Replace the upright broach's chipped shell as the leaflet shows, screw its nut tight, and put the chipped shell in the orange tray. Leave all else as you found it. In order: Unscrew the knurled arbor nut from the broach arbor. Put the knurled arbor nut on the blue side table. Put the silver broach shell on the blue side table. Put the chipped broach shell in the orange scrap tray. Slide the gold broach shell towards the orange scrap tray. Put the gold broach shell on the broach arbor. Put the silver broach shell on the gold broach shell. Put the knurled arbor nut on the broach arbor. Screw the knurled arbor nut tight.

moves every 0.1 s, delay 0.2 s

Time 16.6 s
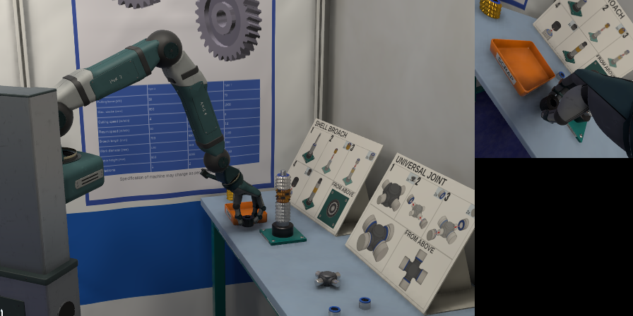C515 R508675726500600498584500555030t515523624i521569625m504567625e453542688

hold
hold
R500500499500500499500t500507499i500495499m500498500
Rt500502500i500498500m500499500
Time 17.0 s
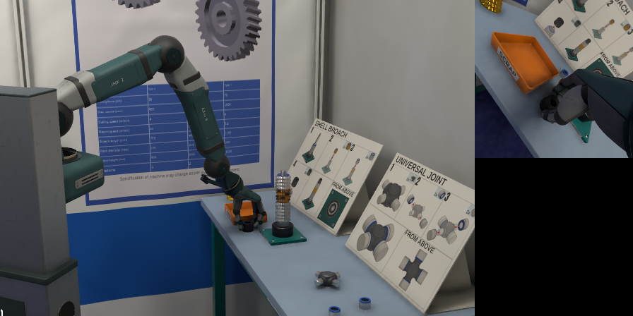C515 R508678726501600499584500554030t515523624i521569625m504567625e454545689

Rt500499500i500501500m500501500
R499497500t500497500i500503500m500503500
R499487500500500500500t500495500i500505500m500505500
R500475500t500487500i500514500m500515500
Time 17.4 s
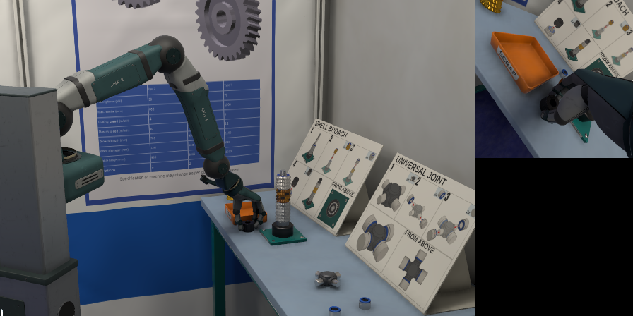C515 R508678726501600499584499555032t515522624i521570626m504568625e454545689

R500463500t500490500i500511500m500513500
R502454500
R504449498499501501500
R507448496500502501500
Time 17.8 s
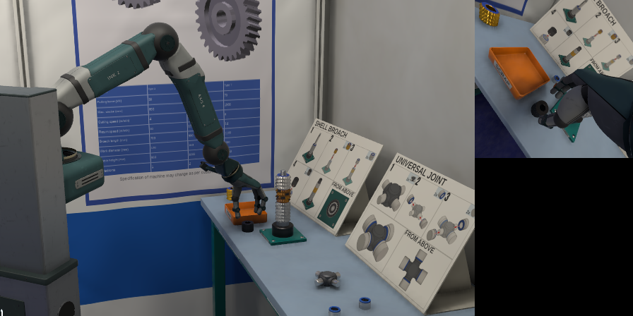C515 R508665726502600499584499555056t515511624i521582626m504582625e451537687

R513449493500503501500
R519452490499503501500
R525456487500504500500
R530460484500505500500
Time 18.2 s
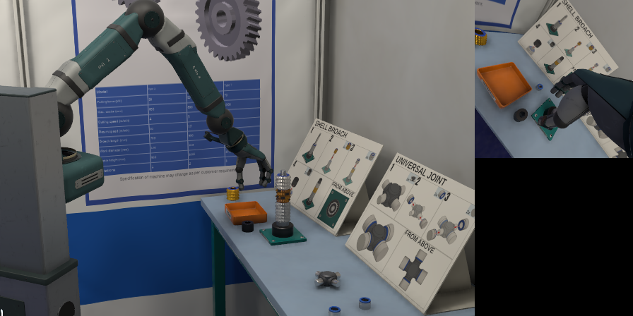C515 R513643724501600499586500552058t515510624i521583626m504583625e443522680

R533467482500506500500
R534474481500506500500
R529487484500505500500
R522501488500503500500
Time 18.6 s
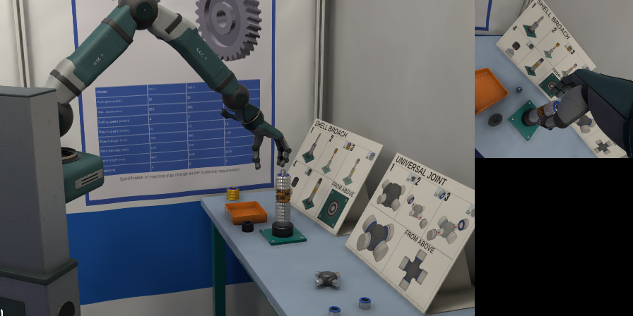C515 R526626717501600499589500545058t515510624i521583626m504583625e441516673

R513516493
R505525497t500504500i500496500m500496500
R500527498500500500500t500505500i500498500m500498500
R500523499t500504500i500497500m500497500
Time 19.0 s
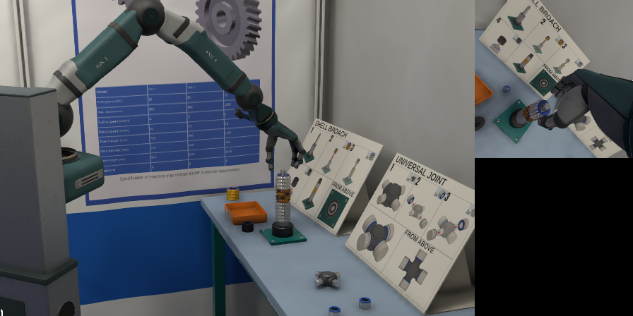C515 R534629713500600498591500541058t515510624i521583626m504583625e445519671

R500513500t500504500i500498500
Rt500499500i500499500m500499500
R499500500t500499500m500499500
Rt500499500
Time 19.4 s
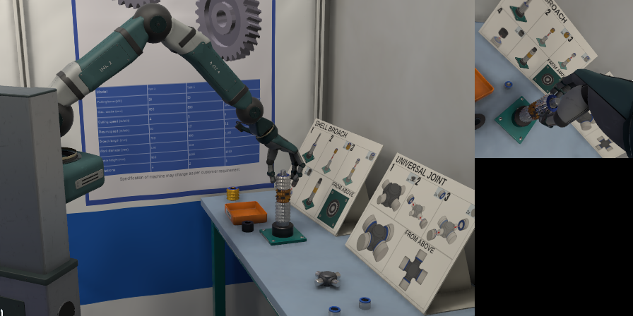C515 R534637712500600498591501541049t515515624i521579626m504580625e449524673

hold
hold
Rt500512500i500488500m500488500
hold
Rt500502500i500499500m500499500
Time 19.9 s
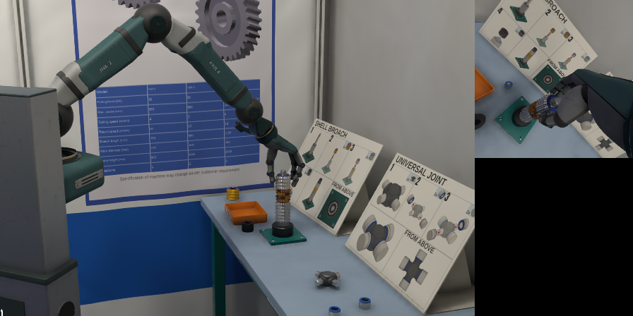C515 R533637712500600498591500541049t515514624i521579626m504579625e449524673

Rt501509498i500496498m500500498
Rt501517496i500491497m500497498
Rt502521495i500487497m500494498
R501494500
R501484500t502520495i499485497m501492498
R501475500
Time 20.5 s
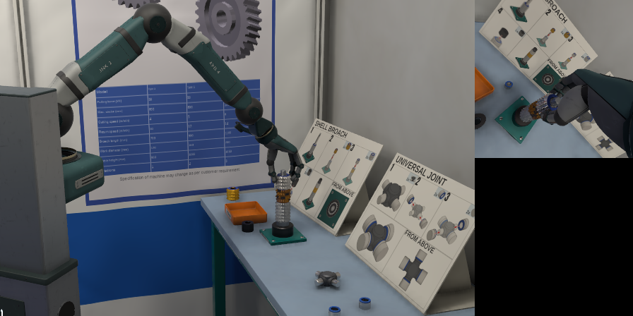C515 R533637712500600498591500541037t515521624i521573625m504573625e449524673

R500472500i499486497
R500472500t501521495
R500471499
R501475494500501500500
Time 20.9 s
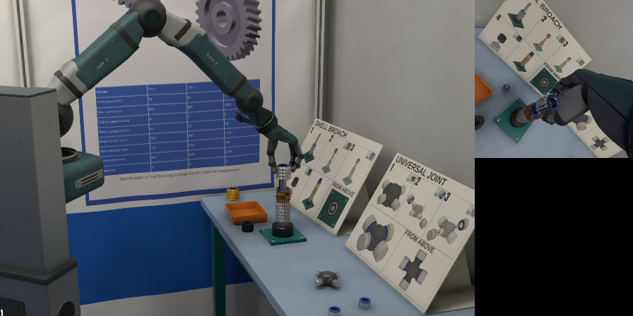C515 R534628712500600498591500541037t516521624i521573625m504572625e445520671

R503483486500503500500
R506496475500505500500
R508508466500506500500
R509520462500507500500
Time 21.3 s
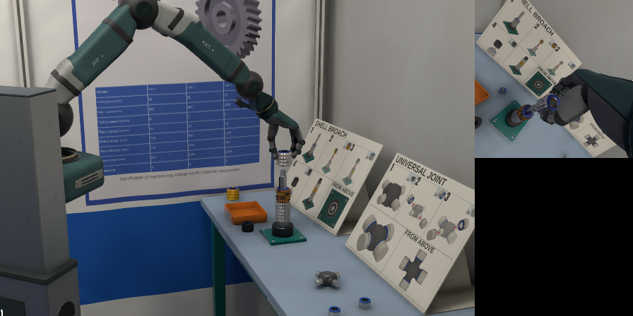C515 R534618709501600498592500539037t515521624i521573625m504573625e442515669

R509530463500507500500
R508537468500506500500
R506543474500504500500
R504546481500503500500
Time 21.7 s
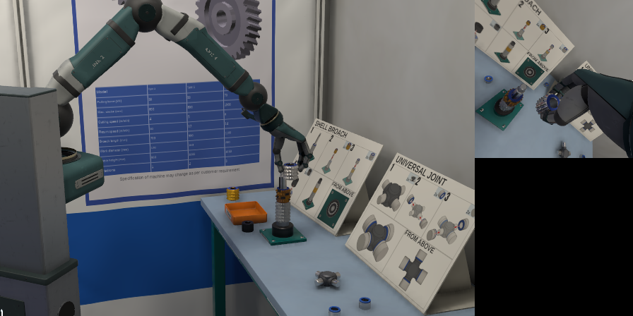C515 R538626694500600499596500530037t515521624i521573625m504573625e446518664

R502548488
R501549493500501499500
R500547497
R500540499
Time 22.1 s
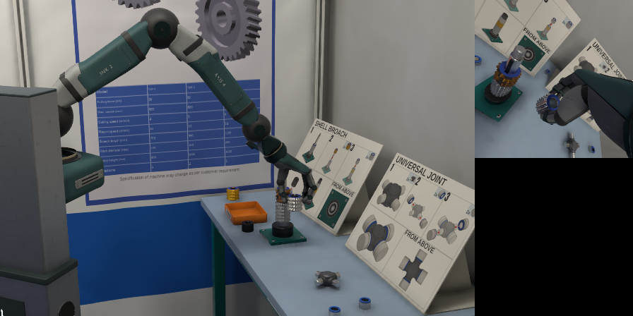C515 R540647686500600498597501525037t515521624i521573625m504573625e455528663

R499531500
R499524500
R499520500
R500517500
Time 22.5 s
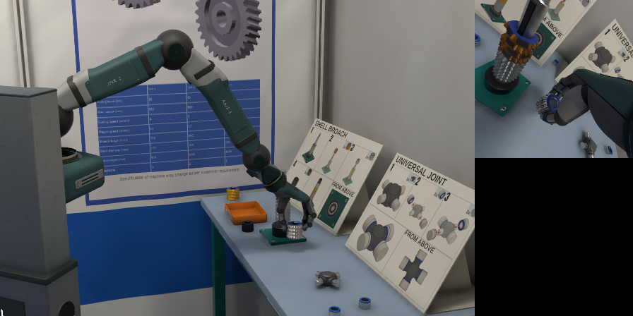C515 R540665685500600499597500524037t515521624i521573625m504573625e462541664

R500515500
R500511500
hold
hold
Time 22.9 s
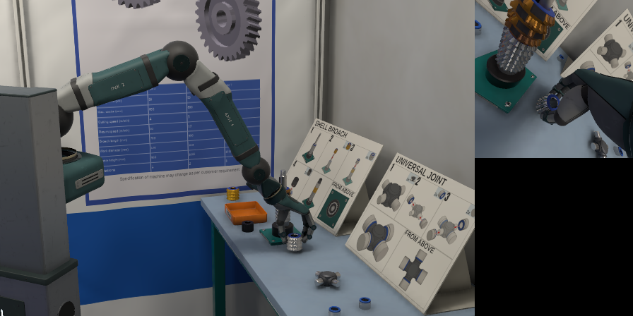C515 R540674685500600499597500524037t515521624i521573625m504573625e465547665

hold
R499500499t501516497i499490498m500495499
R499500499500500499500t500505499i500497499m500498499
Rt500499500i500501500m500501500
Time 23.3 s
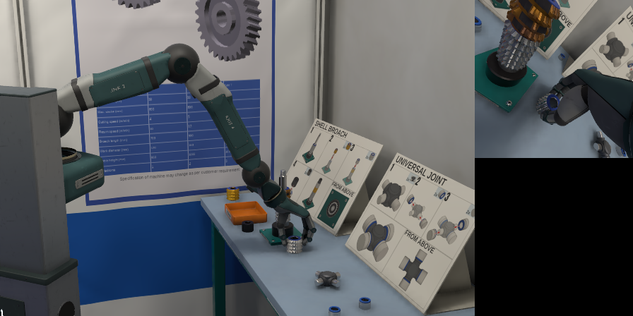C515 R540675685501600499597500524037t515521624i521573625m504573625e465548665

R500497500t500497500i500503500m500503500
R500488501500500501500t500495500i500505500m500505500
R499476503t500490500i500510500m500510500
R497465510500498501500t500492500i500507500m500508500
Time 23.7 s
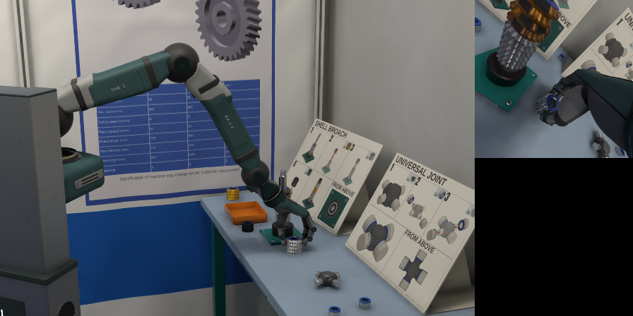C515 R540674685501600499597499524042t515518624i521576625m504575625e465548665

R496459517500496500500t500496500m500504500
R495455522500496500500t500499500m500501500
R494454525500495501500
R494455526500495501500
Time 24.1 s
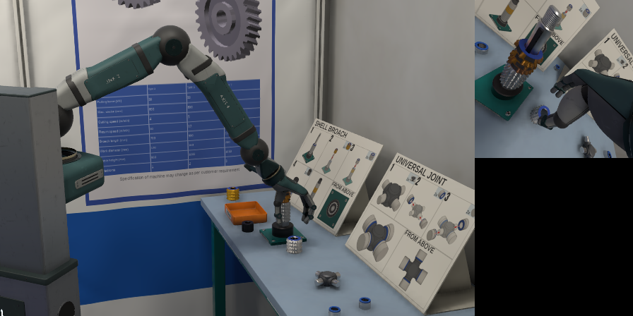C515 R538658690501600499596499528058t515510624i521583625m504583625e460537666

R494456528500495500500
R494457528500495500500
R494458527500495500500
R495465523500496501500
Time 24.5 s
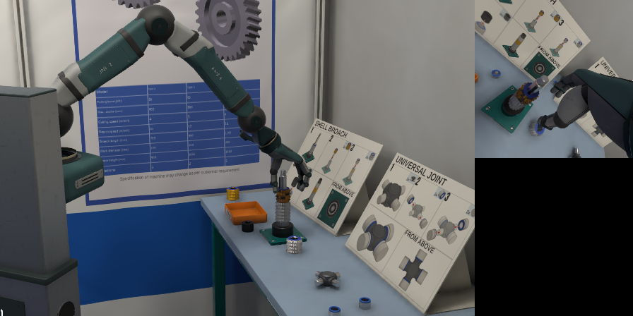C515 R536638702501600498594500535058t515510624i521583625m504583625e451525668

R496475519500497501500
R497494513
R498513508500499500500
R499525504
